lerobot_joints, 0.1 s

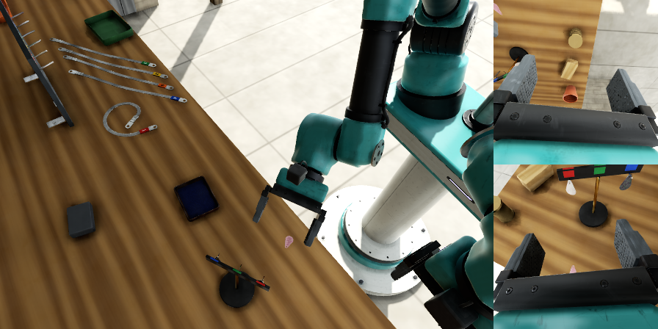R joints -24 47 116 1 -35 153, 657 38 121, 72 50 -47, 60 -79 8, 94. L joints -10 24 100 -23 61 22, 598 262 275, 0 0 -100, 0 100 0, 94. Camera 851 215 695, -29 -48 -83, -88 48 3
{"right_j1.pos": -23.8, "right_j2.pos": 46.7, "right_j3.pos": 116.0, "right_j4.pos": 0.9, "right_j5.pos": -34.5, "right_j6.pos": 153.3, "right_grip.pos": 100, "left_j1.pos": -10.2, "left_j2.pos": 24.5, "left_j3.pos": 99.7, "left_j4.pos": -22.5, "left_j5.pos": 61.4, "left_j6.pos": 22.0, "left_grip.pos": 100}

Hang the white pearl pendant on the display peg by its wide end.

{"done": true}
